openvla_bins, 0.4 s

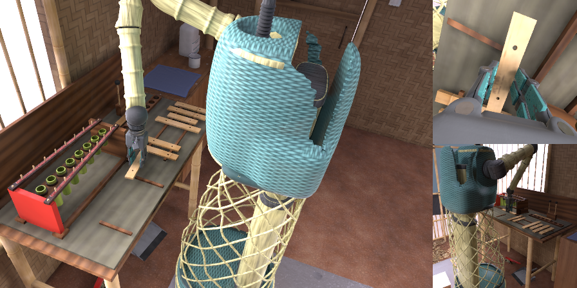R -343 71 1441, -12 80 58, -98 -19 6, 35. Base. Camera 1084, 10 -76 -64

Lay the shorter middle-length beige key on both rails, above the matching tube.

128 68 74 128 137 135 63 128 128 128
